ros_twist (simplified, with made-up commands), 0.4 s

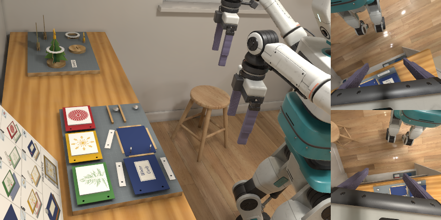R 405 -174 324, 0 0 -100, 0 100 0, 128. L 401 183 259, 0 0 -100, 0 100 0, 128. Base. Camera 710 935 792, -10 -83 -55, -99 4 12

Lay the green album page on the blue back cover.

right_twist: {linear: {x: 0.000, y: 0.000, z: 0.000}, angular: {x: 0.00, y: 0.00, z: 0.00}}
right_gripper: {position: 0.128}
left_twist: {linear: {x: 0.000, y: 0.000, z: 0.000}, angular: {x: 0.00, y: 0.00, z: 0.00}}
left_gripper: {position: 0.128}
cmd_vel: {linear: {x: 0.018, y: 0.000}, angular: {z: 0.043}}
